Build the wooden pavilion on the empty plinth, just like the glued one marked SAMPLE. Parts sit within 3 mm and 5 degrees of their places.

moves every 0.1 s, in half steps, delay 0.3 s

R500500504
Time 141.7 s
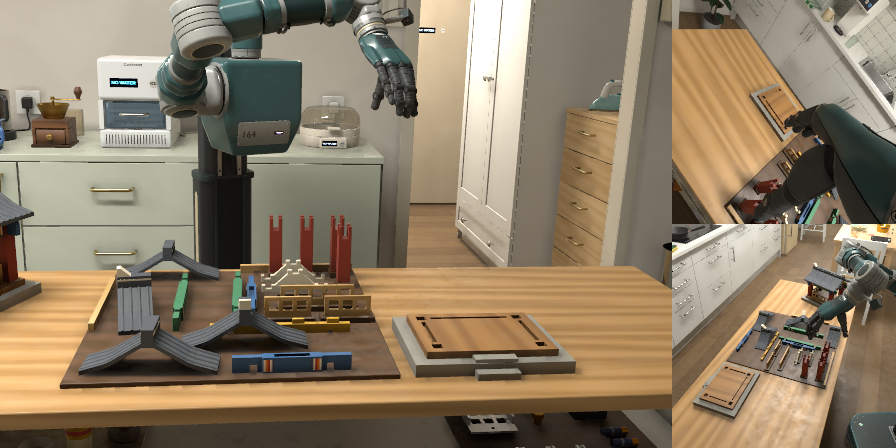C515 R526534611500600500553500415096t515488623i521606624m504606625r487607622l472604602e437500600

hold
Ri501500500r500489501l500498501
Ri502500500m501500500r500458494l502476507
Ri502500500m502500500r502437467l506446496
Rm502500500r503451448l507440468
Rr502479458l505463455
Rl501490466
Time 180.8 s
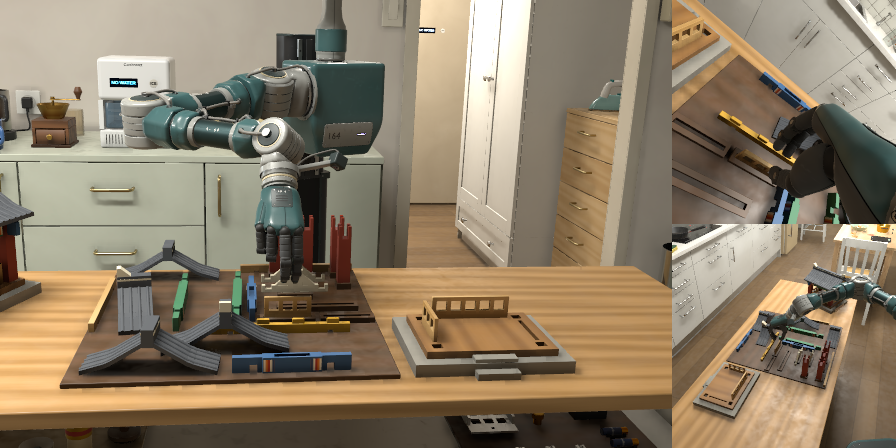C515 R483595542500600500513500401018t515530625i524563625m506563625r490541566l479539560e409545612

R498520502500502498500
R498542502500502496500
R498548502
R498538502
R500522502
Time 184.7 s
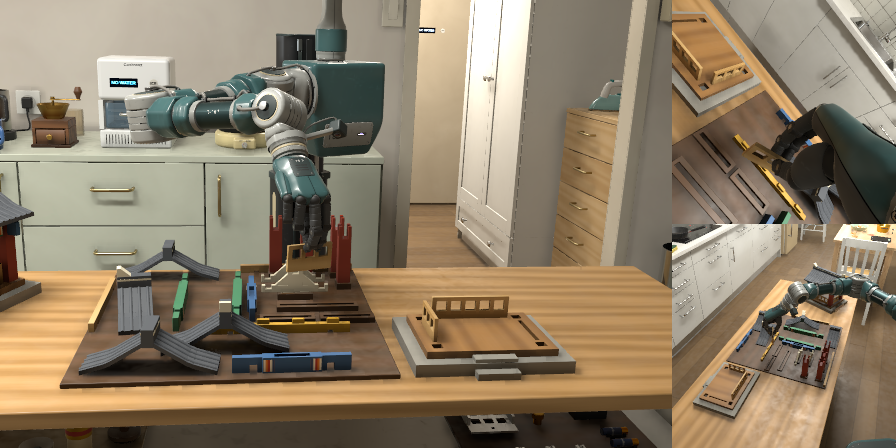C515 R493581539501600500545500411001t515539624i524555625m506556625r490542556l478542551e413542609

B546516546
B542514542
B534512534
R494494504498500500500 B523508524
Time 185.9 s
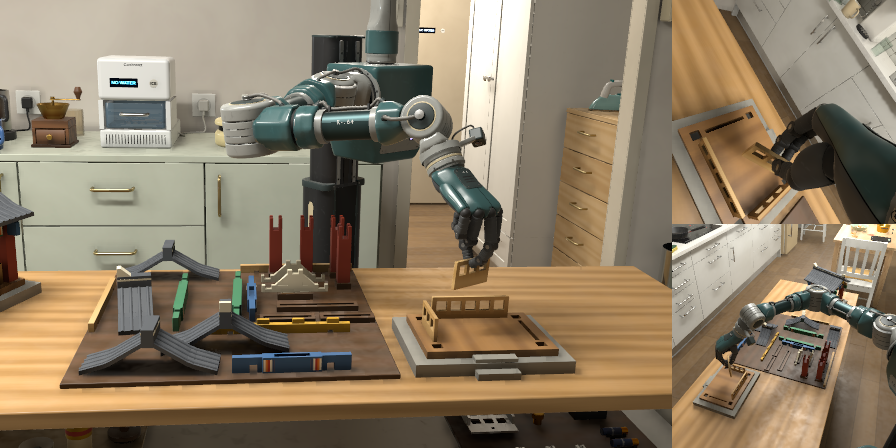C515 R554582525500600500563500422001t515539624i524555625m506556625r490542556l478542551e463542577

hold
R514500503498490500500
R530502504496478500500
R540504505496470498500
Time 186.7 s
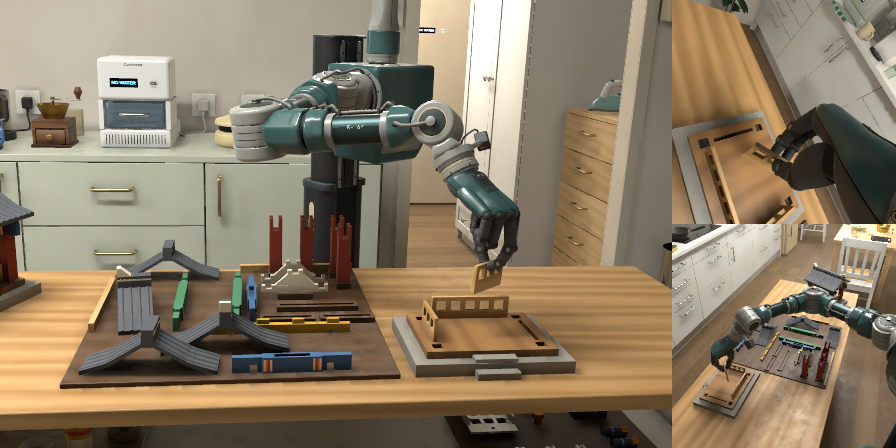C515 R562583526501600497575498434001t515539624i524555625m506556625r490542556l478542551e466543576

R528506504496464500500
R528504506496464498500
R524506504496462498500
R522508505496462500500
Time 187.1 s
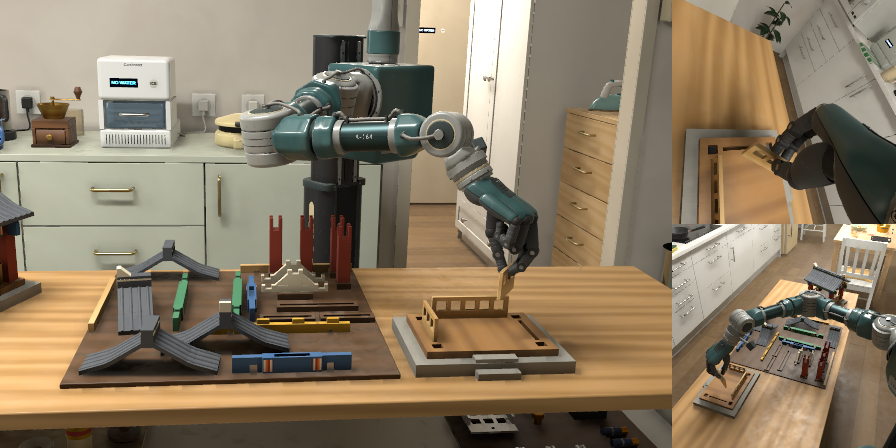C515 R568584526502600495588496453001t515539624i524555625m507556625r490543556l478542551e471545574

R520508505496464500500
R520508505496464498500
R518510505496464498500
R514518505498468500500e530508496
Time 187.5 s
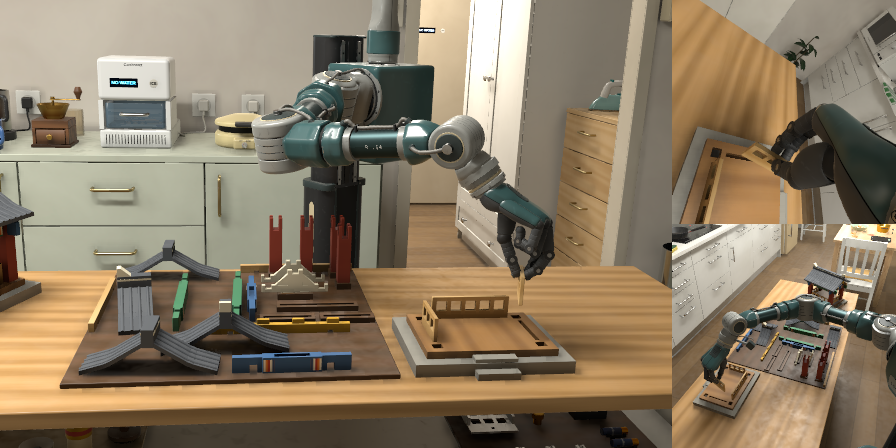C515 R574586526504600493598495482001t515539624i524555625m507556625r490543556l478542551e476547573

R510526505498474500500
R504536504498484500500
R500542504
R498528502
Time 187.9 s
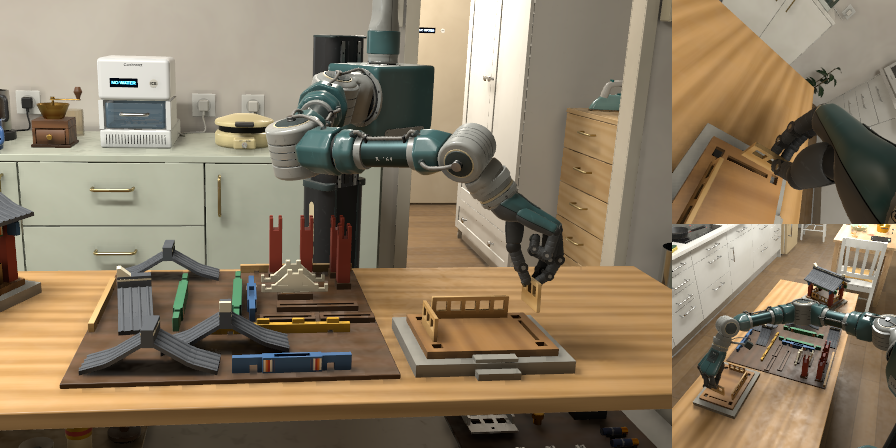C515 R578589526507599492600494506001t515539624i524555625m507556625r490543556l478542551e483549572

R500508502
hold
hold
hold
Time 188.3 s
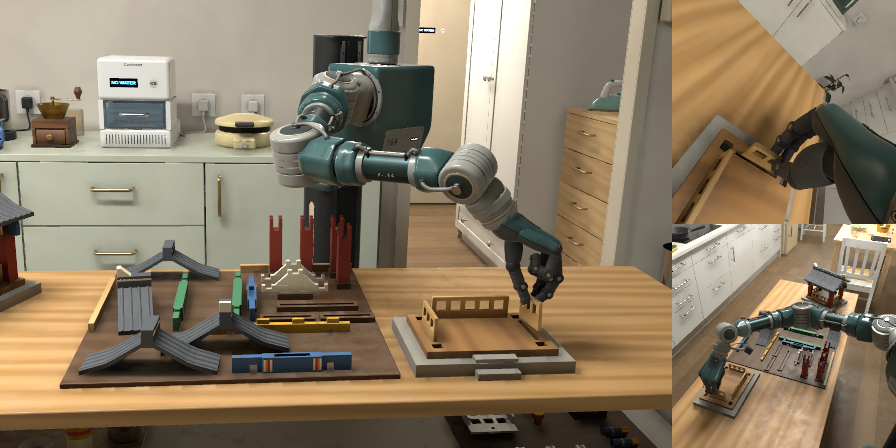C515 R578596526507599492599494511001t515539624i524555625m507556625r490543556l478542551e484552572

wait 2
R498498504
hold
R500498504
hold
R500498504
R500500504
R500506504
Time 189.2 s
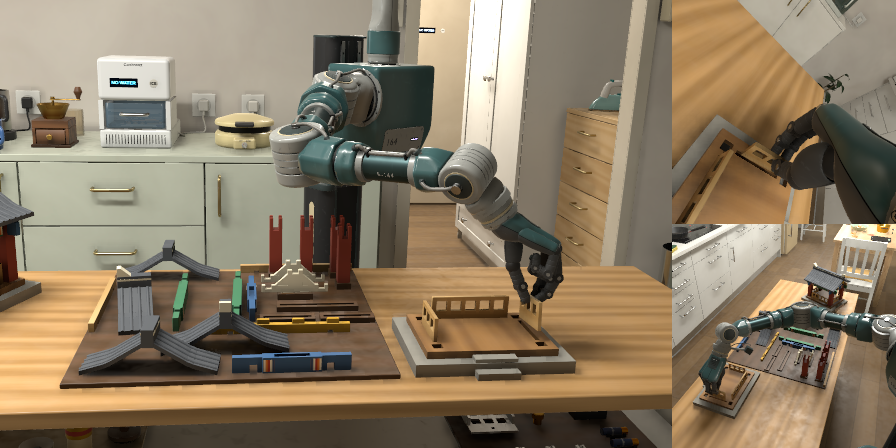C515 R578596526507599492599494511001t515539624i524555625m507556625r490543556l478542551e484552572

R500510504
R500510504500500502500
R500508504
R500506504
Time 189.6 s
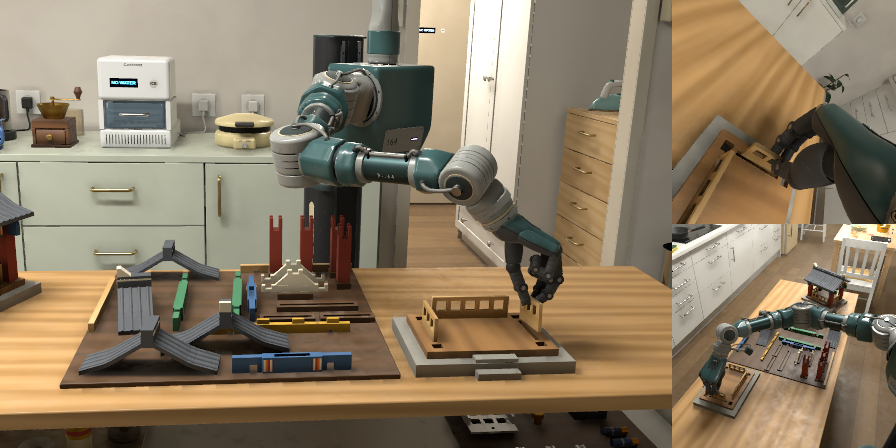C515 R578597527507599492599494511001t515539624i524555625m507556625r490543556l478542551e484552572

hold
hold
hold
R500500506502500500500
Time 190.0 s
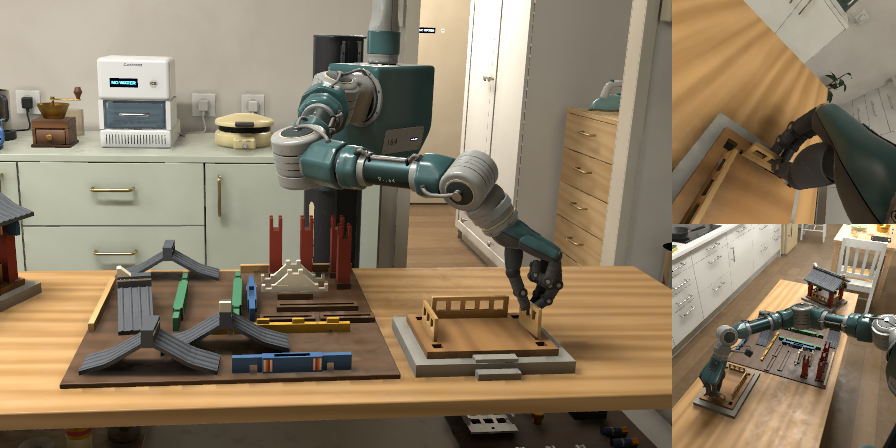C515 R578599527506599492599495511001t515539624i524555625m507556625r490543556l478542551e485553572

R501500510502500502500
R501502510502500502500
R500502506504500502500
R500502500506500502500
R500502498508500501500
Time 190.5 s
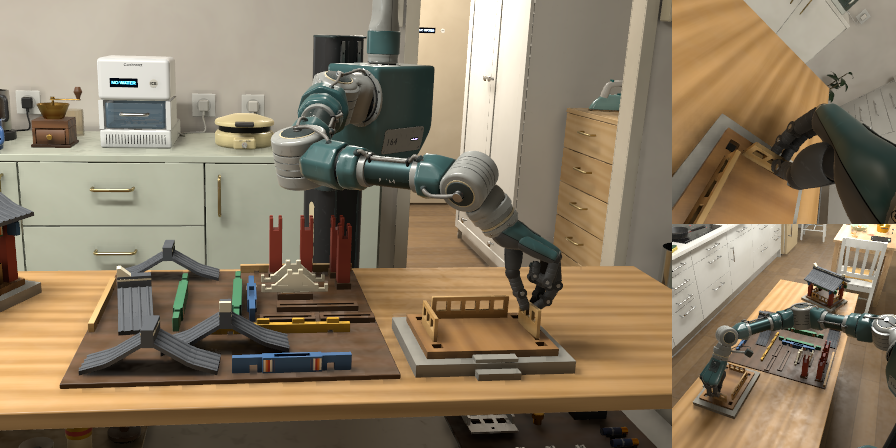C515 R578599528506600493599495511001t515539624i524555625m507556625r490543556l478542551e485553572

R500504498508500501500
R500504498508500499500
R502504500506498500500
hold
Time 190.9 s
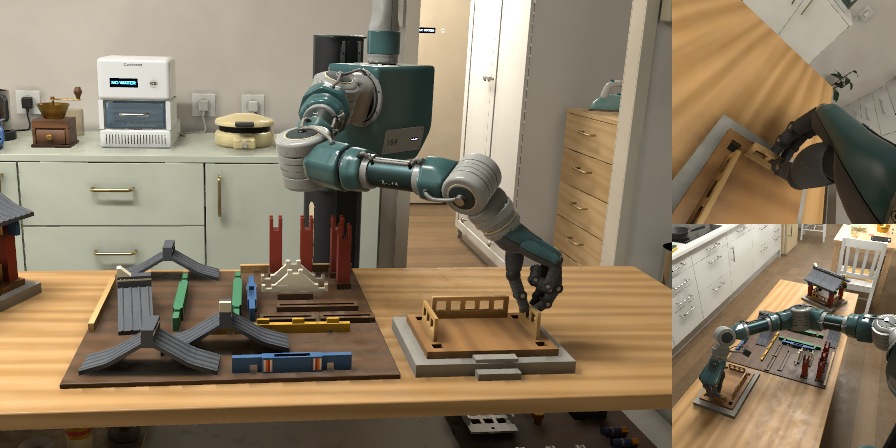C515 R578600527505600498599496511001t515539624i524555625m507555625r490543556l478542551e487553572

hold
hold
Rt501509497i499496499m499495498
Rt500502500i500499500m500499500
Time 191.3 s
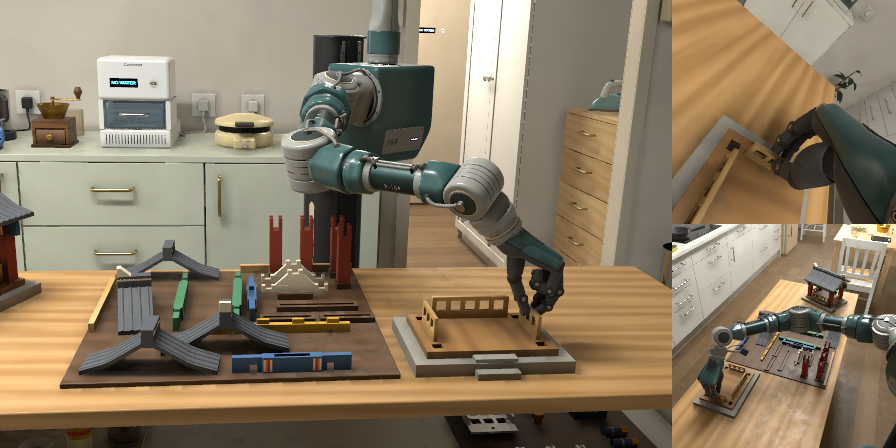C515 R578601527505600501599495511001t515539624i524555625m507555625r490543556l478542551e489554572

Rt500499500i500501500m500501500
Rt500499500i500501500m500501500
Rt500498500i500502500m500502500
Rt500498500i500503500m500503500
Rt501493500i500507500m500507500r500499502l500499501
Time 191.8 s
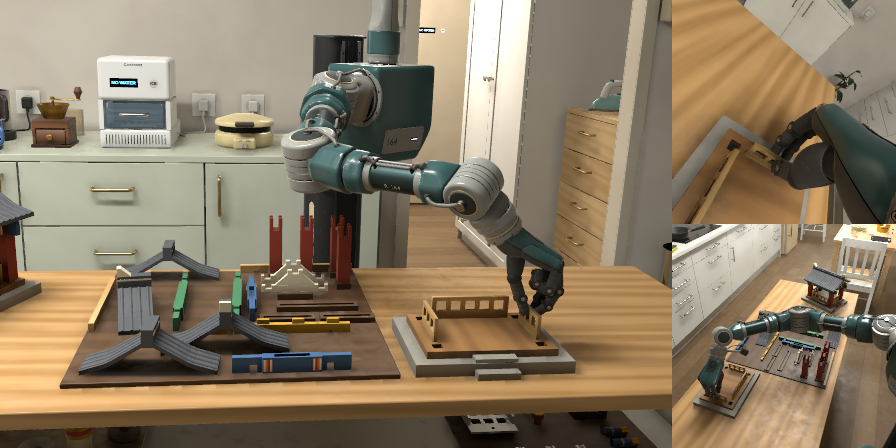C515 R578601527505600501599495511003t514537625i524556626m507556625r490543556l478542551e489554572

Rt501489500i500512500m500512500r500498504l501497503
Rt500487500i500512500m500512500r500499503l501498505
Rr500499506l500499503
Rl500500502
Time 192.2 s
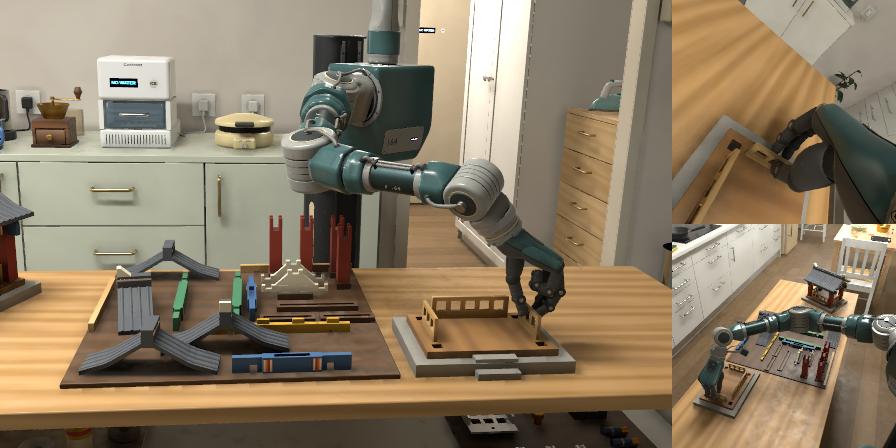C515 R578601527504600501599495511008t514535625i524559625m507559625r490543556l478542551e489554572

Rr500499505l500501503
Rr500500502
Rr500500502l501500502
R500492502
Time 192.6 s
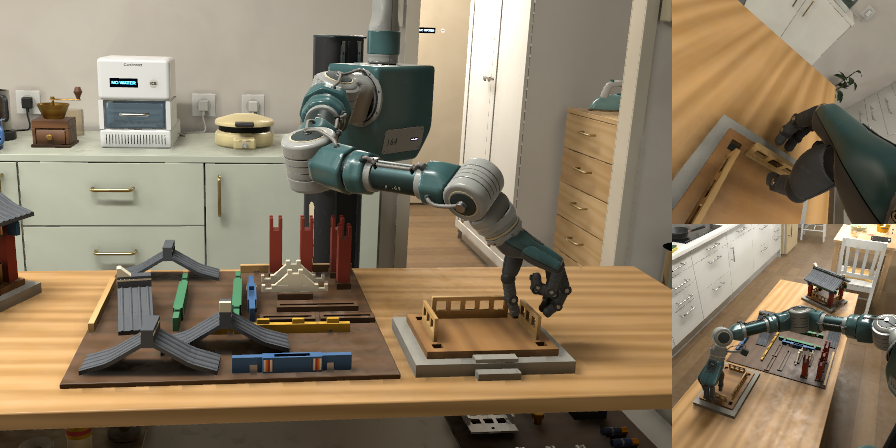C515 R578601527505600501599495511035t515522625i524572626m507572625r490541563l478539556e489554572

R500478502l500500501
R498460506l500500501
R497444516500498502500
R496436532500496502500e484472497
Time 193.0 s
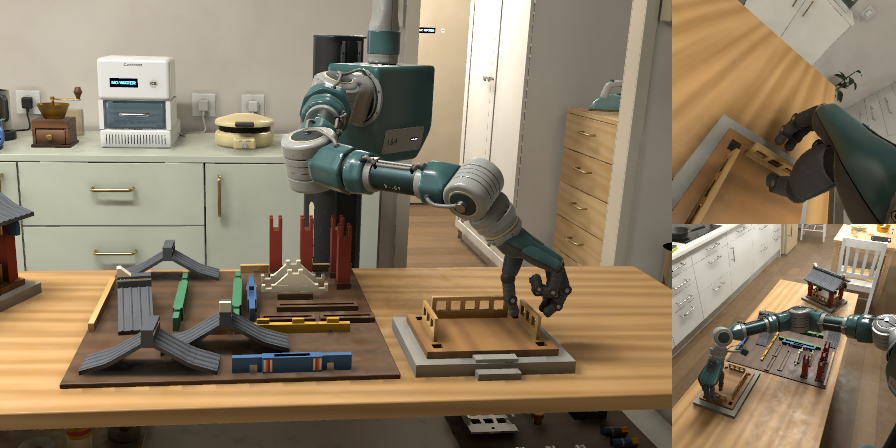C515 R578601527505600501599495511036t514521625i524572626m507572625r490540566l479539558e489554572

R493434555500494502500e472470498
R490440571498492504500
R489450583498490504500
R489460585500490502500
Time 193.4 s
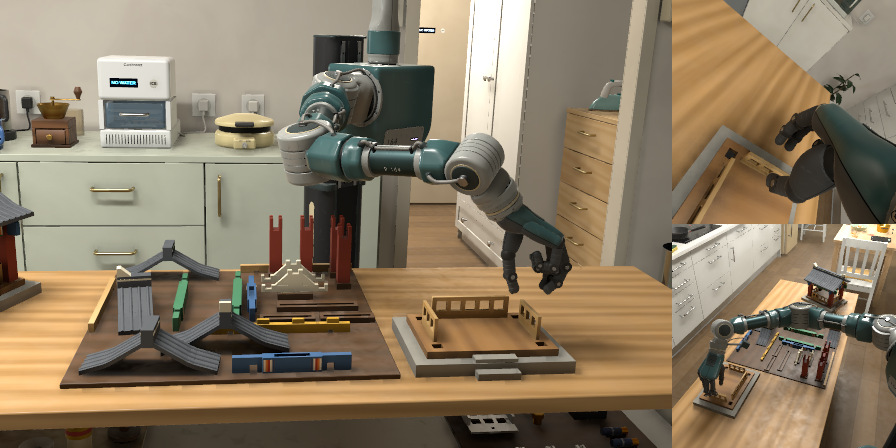C515 R578591530504600501599496513036t514521625i524572626m507572625r490540566l478539559e487550572

R489470581500492502500
R489476573500494502500
R492482563500496502500
R493486549
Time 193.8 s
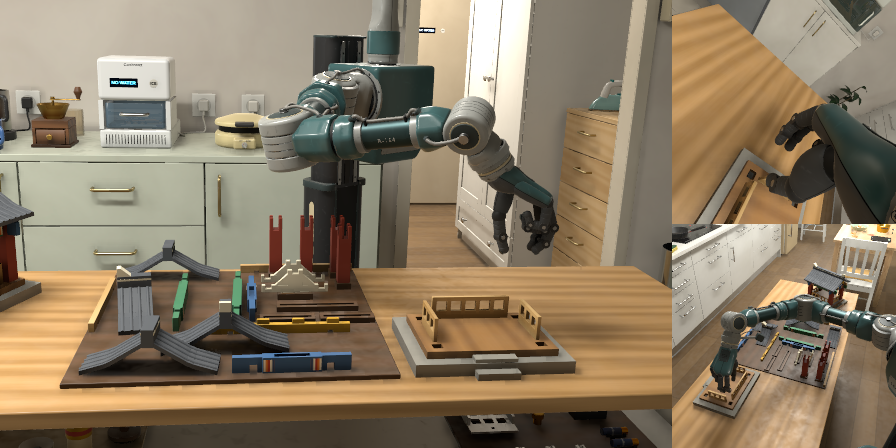C515 R575580545502600500598498519036t514521625i524572626m507572625r490540566l478539559e479546572

R498492526
R499496510
hold
R500500502500498500500
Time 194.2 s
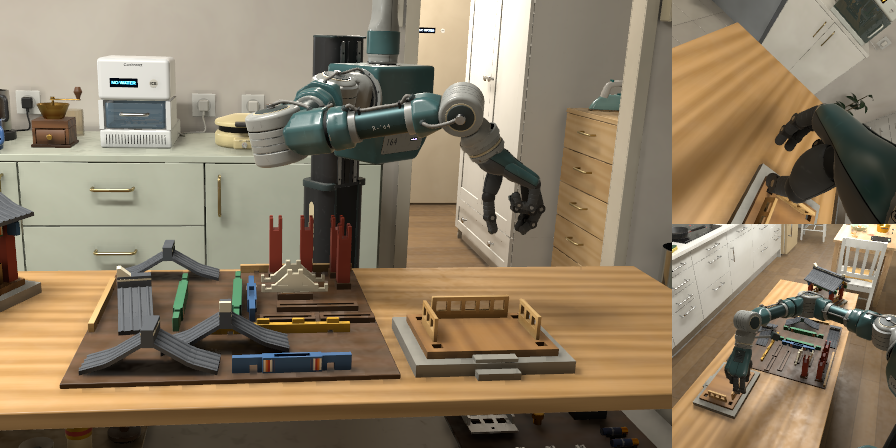C515 R573576558500600500598500522036t514521625i524572626m507572625r490540566l478539559e474544573

hold
hold
B498499498
B492493491
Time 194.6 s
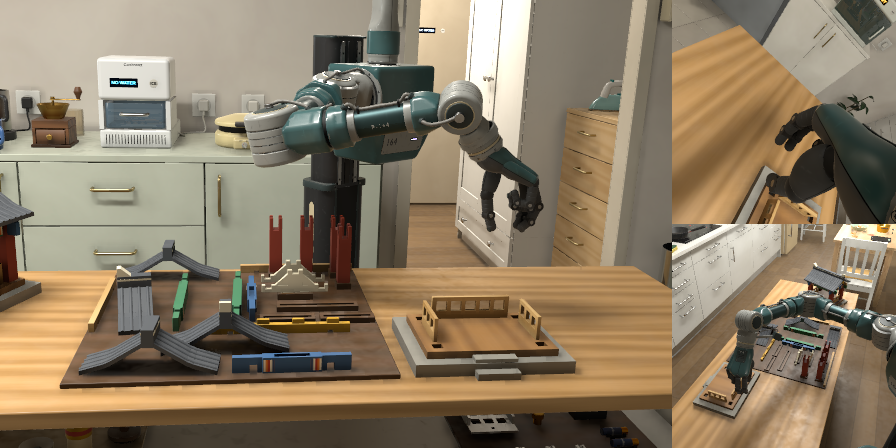C515 R573576559500600500597500523036t514521625i524572626m507572625r490540566l478539559e473544573

R498498504 B481482479
B469472466
B460465457
B456462453
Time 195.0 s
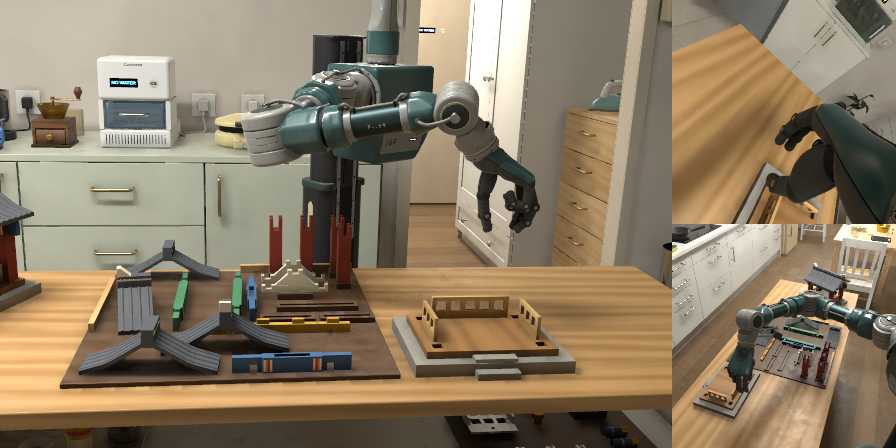C515 R570576559500600500598500522036t514521625i524572626m507572625r490540566l478539559e471544574

B457462454
B462467459
B471475468
B483485480
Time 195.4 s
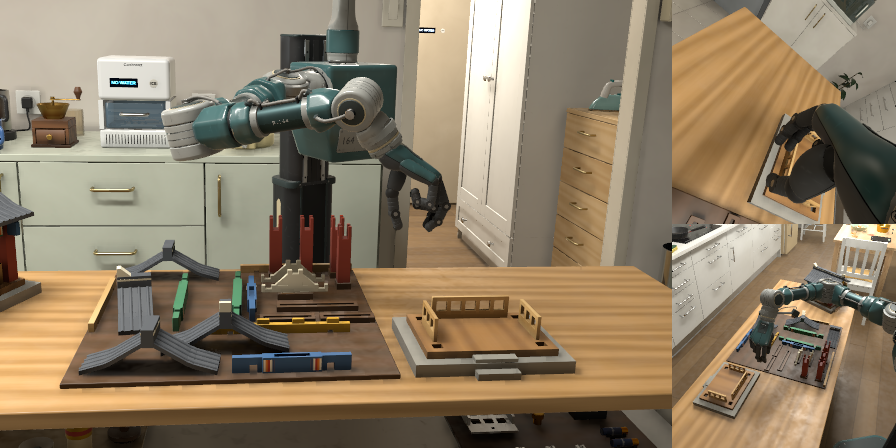C515 R528576555501600500600499509036t514521625i524572626m507572625r490540566l478539559e436544582

hold
hold
hold
hold
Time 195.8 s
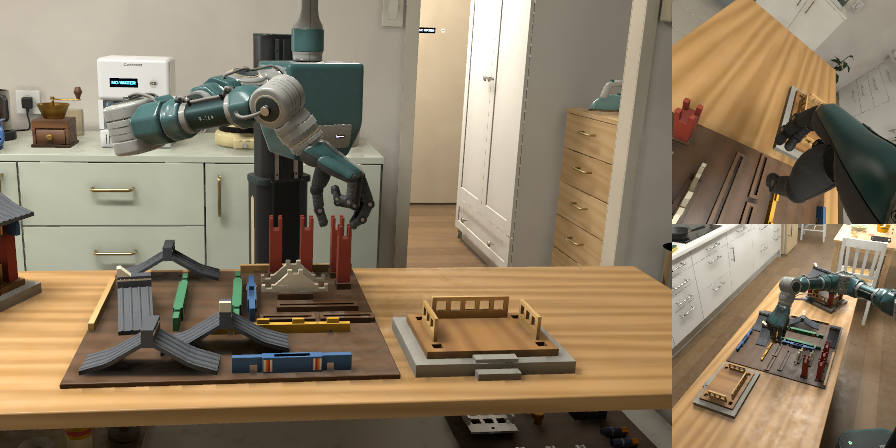C515 R502576556501600500600499500036t514521625i524572626m507572625r490540566l478539559e409544591

hold
hold
hold
hold
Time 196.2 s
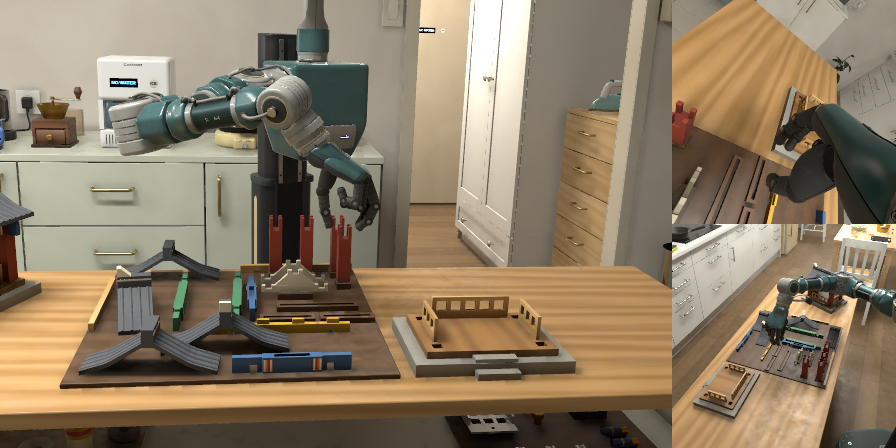C515 R504576555500600500600500501036t514521625i524572626m507572625r490540566l478539559e410544591

hold
hold
R502498534500498500500
R506498568500496500500
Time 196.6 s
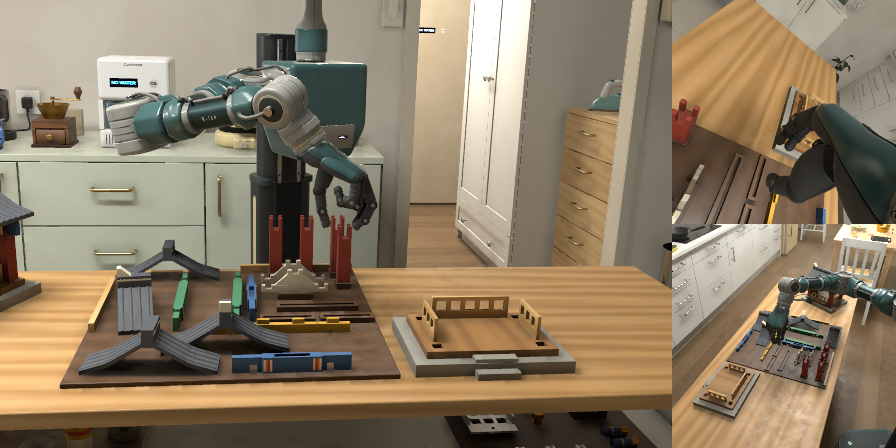C515 R503576555500600500600500501036t514521625i524572626m507572625r490540566l478539559e409544591

R508498594500492500500
R510498602500490500500
R510502598500490500500
R507506586500490500500
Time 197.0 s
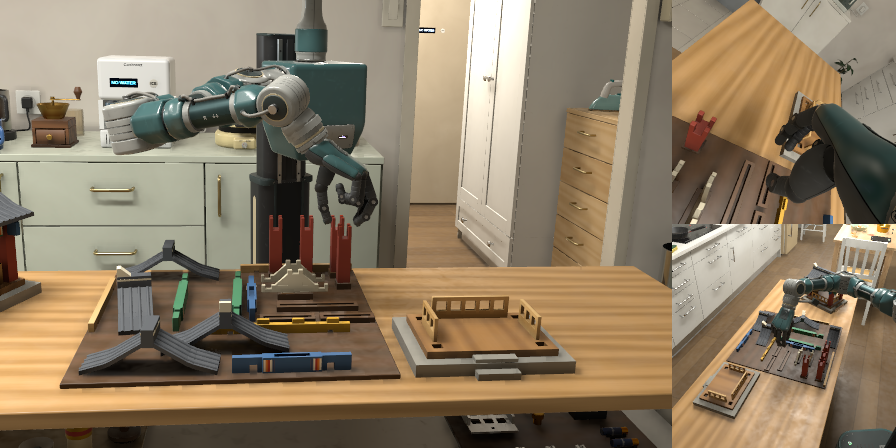C515 R504576564500600500600500503036t514521625i524572626m507572625r490540566l478539559e407544592

R506512568500490500500
R505516550500492500500
R502512528
R501504512
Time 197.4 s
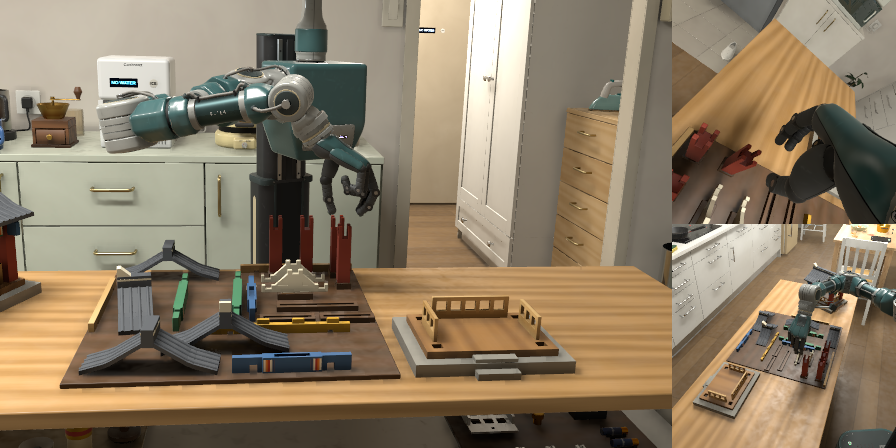C515 R506577583500600499599500510036t514521625i524572626m507572625r490540566l478539559e404544595

hold
hold
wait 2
R502500502
hold
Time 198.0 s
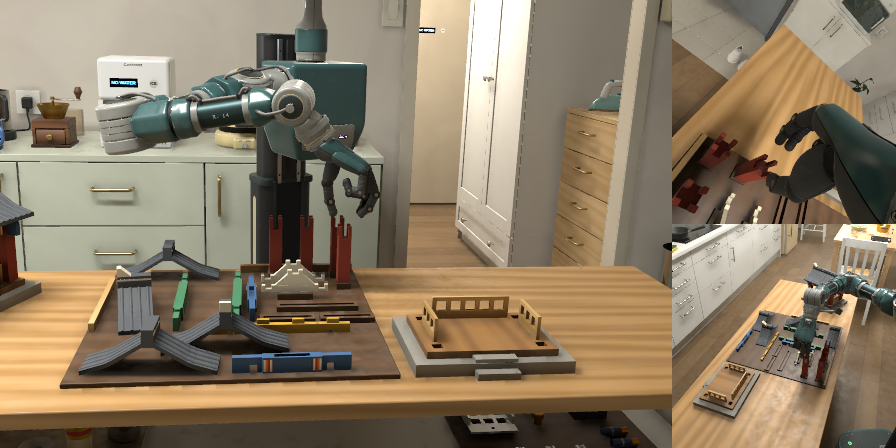C515 R506579588500600500599500513036t514521625i524572626m507572625r490540566l478539559e403545595

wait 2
R496522504502500502500
R494548504
R494564504502500500500e487510511
R498564504
R500554504500500500500
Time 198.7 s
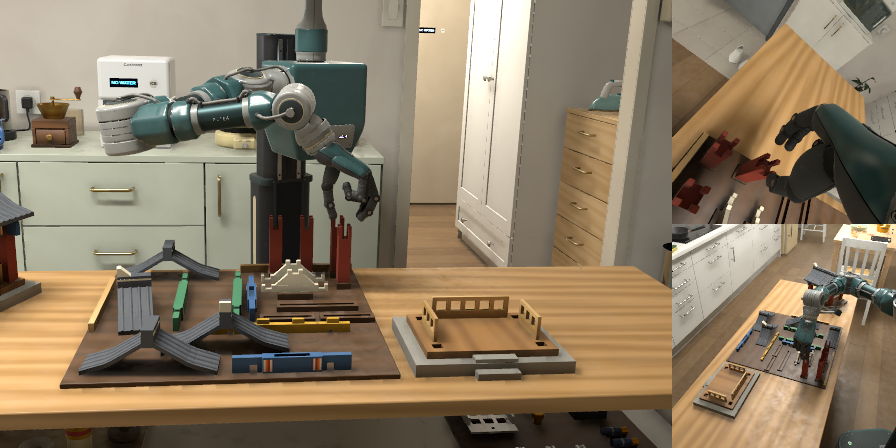C515 R506582588500600501599500513036t514521625i524572626m507572625r490540566l478539559e403546595

R500540504
R500522502
hold
hold
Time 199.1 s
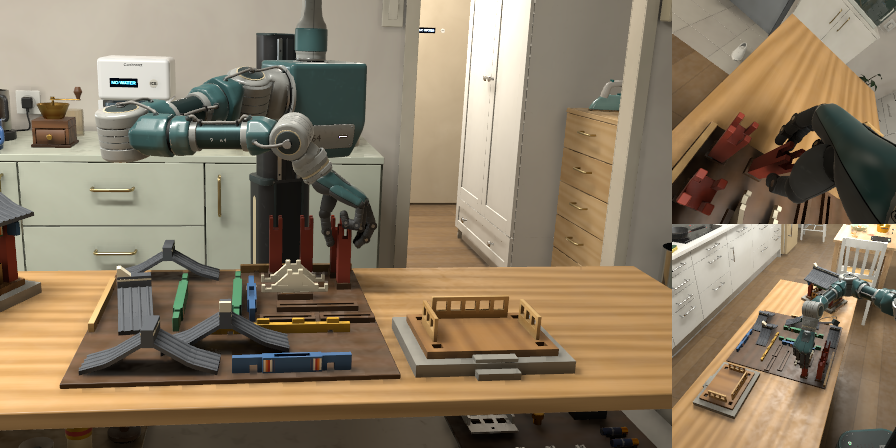C515 R505595588500600502599500513036t514521625i524572626m507572625r490540566l478539559e402548597

hold
Rt501507500i500495500m500495500
hold
Rt500507500i500494500m500495500
Rt500506500i500494500m500495500
Rt500505500i500494500m500495500
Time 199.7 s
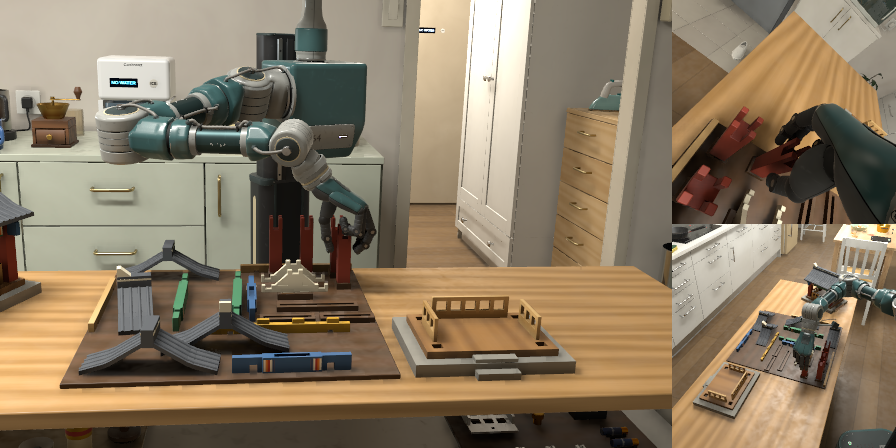C515 R505597588500600501599500513033t515523625i524571626m507571625r490540566l478539559e401549597

Rt500502499i500498500m500499500
Rt500508498i499497499m500498499r500500499
Rt501514496i499495498m499496498r500500497l501500498
Rt502517495i499492497m499494497
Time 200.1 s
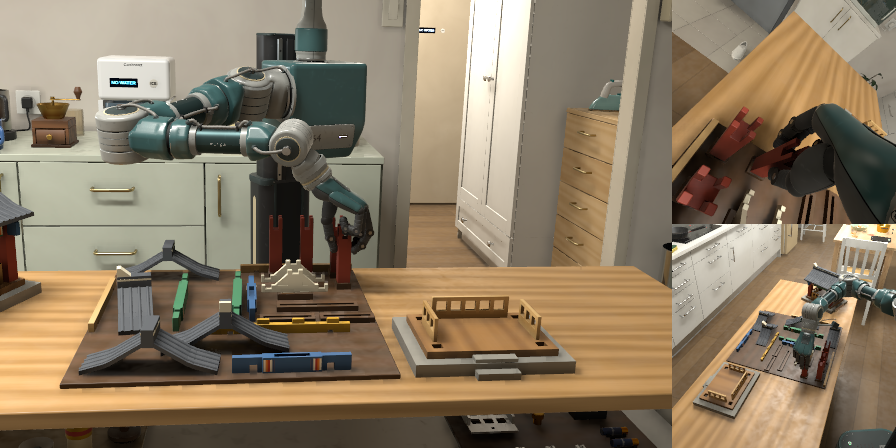C515 R505597588500600501599500513021t515529625i524565626m507566626r490540566l478539559e401549597

Rr500500497l501500497
R502492504m500493497r500500497
R502478504i499491498r500500497l501500498
R506464496r500500497l500500498
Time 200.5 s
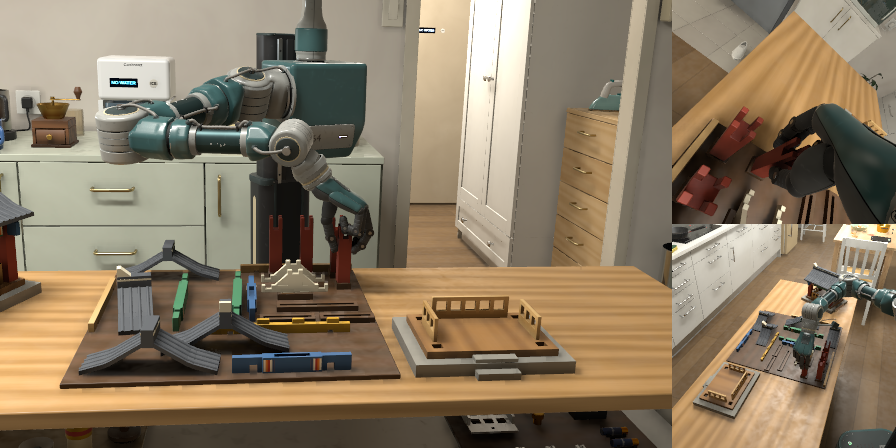C515 R505597588500600501599500513020t515530625i524564626m506565625r490540564l479539558e401549597

R511458483
R520462471498500500500r500501497l500500498
R527472458
R529480454498500500500r500501498l500501498
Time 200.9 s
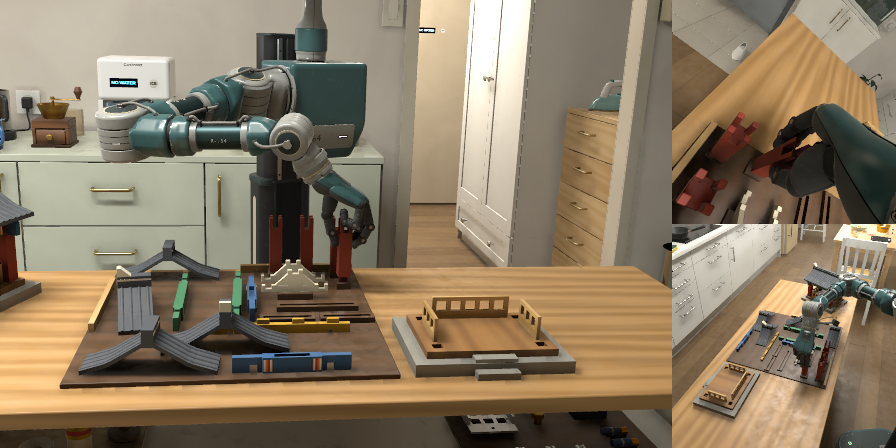C515 R505593588500600501599500513019t515531625i524564626m506565625r490540561l479540555e402548597

R527486458
R518492473r500501498
R507496490
R502498500i498491497r500501499l500501499
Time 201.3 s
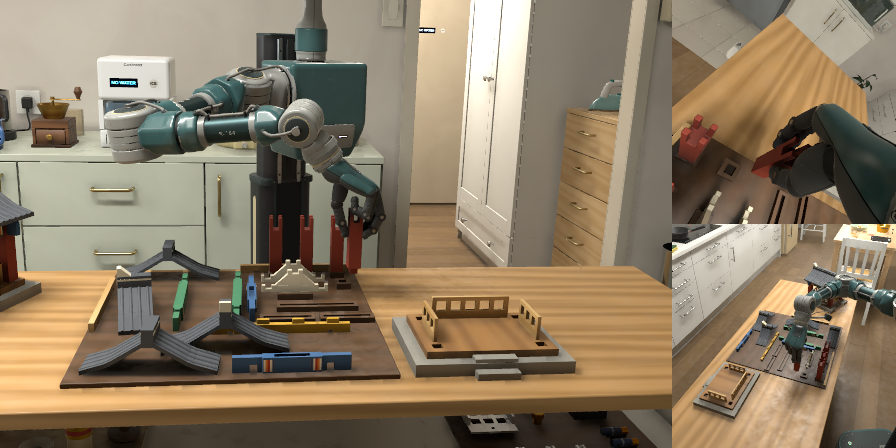C515 R510587579500600501599500513019t515530625i524564626m507565625r490541558l479540553e408548593

hold
hold
R516500475500502500500e517500491
R535500446e543500479
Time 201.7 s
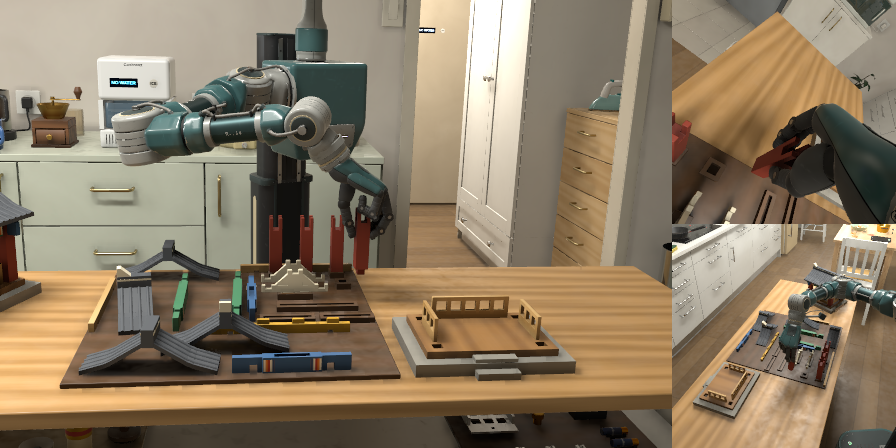C515 R513586575500600500599500513019t515530625i524564626m507565625r490542556l478541552e411549591

R547498423500502500500
R553500415502504500500
R554500410
R555502412500504498500
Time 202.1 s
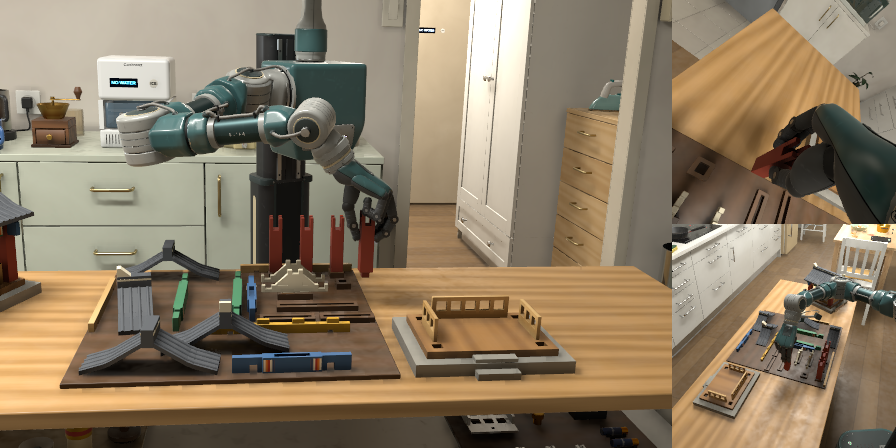C515 R515586572500600501599500512019t515530625i524564626m507565625r490542556l478542551e416549589

R549504419
R544506429e581494487
R535510446500502500500
R524512462
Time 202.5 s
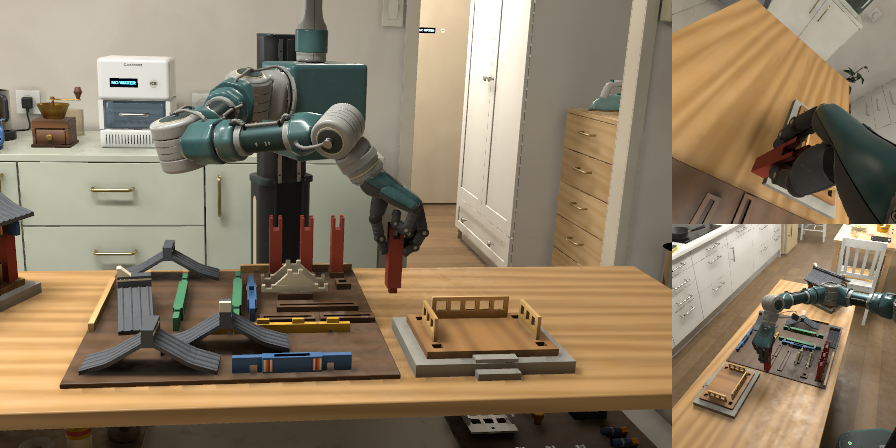C515 R527586551500600502600500510019t515530625i524564626m507565625r490542556l478542551e433550584

R511510481
hold
R500498502
R500498504498500500500
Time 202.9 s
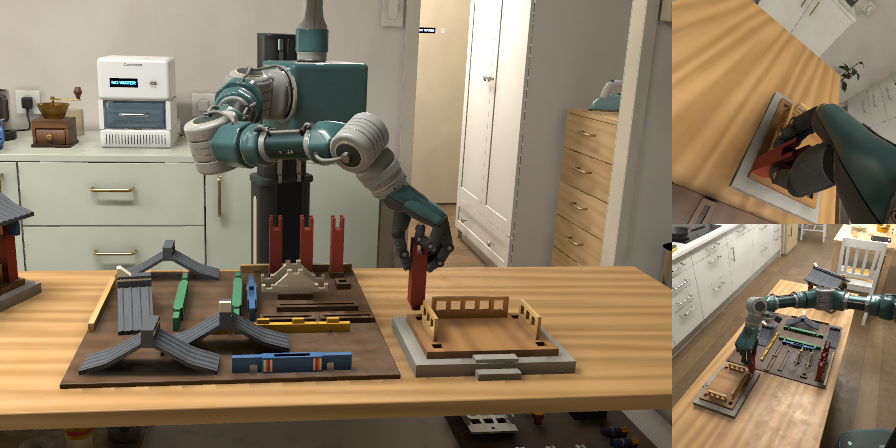C515 R535588538500600503600499509019t515530625i524564626m507565625r490542556l478542551e447549582

hold
R504500500
R506502496500498500500
R508502496
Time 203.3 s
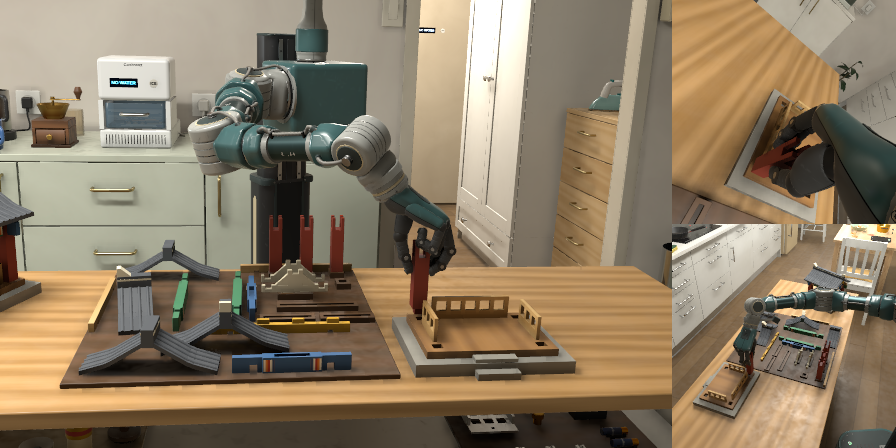C515 R535589537501600503600499508019t515530625i524564626m507565625r490542556l478542551e448549582

R506504498
R504506500
R502508502
R500510502
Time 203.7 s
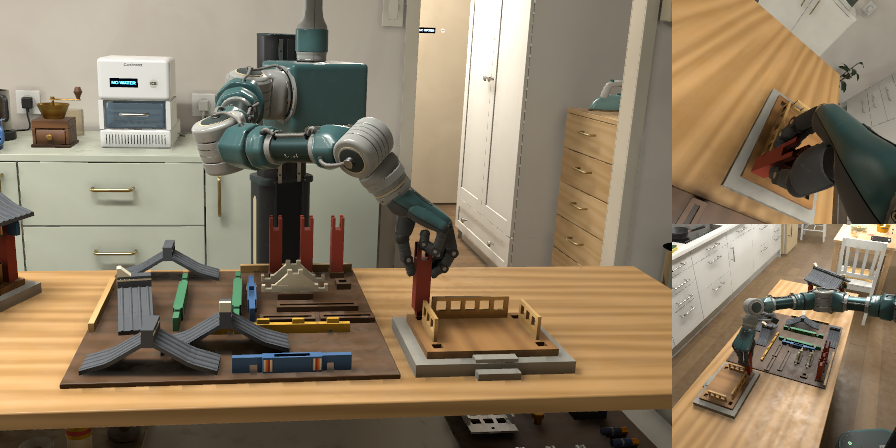C515 R536590536501600502600499509019t515530625i524564626m507565625r490542556l478542551e450550582

R500510504
R500510504
R500508504
R500506504
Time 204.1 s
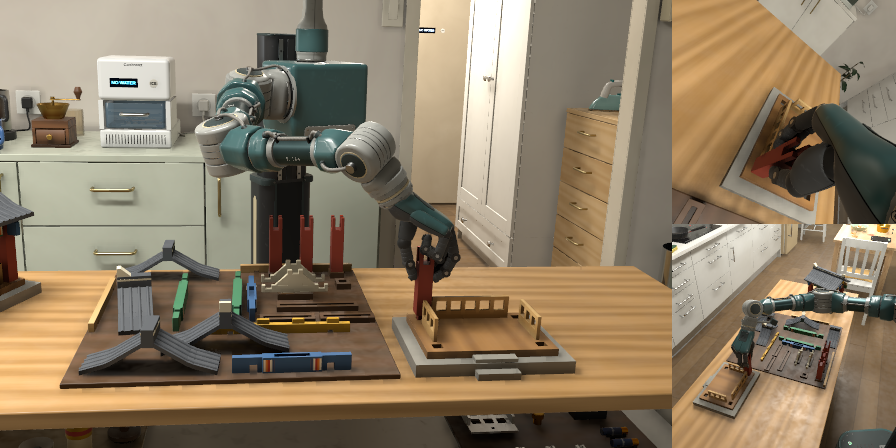C515 R537591535501600503600499509019t515530625i524564626m506565625r490542556l478542551e451550582

hold
hold
Rt502510497i499494498m500496499
Rt500502500i500499500m500499500
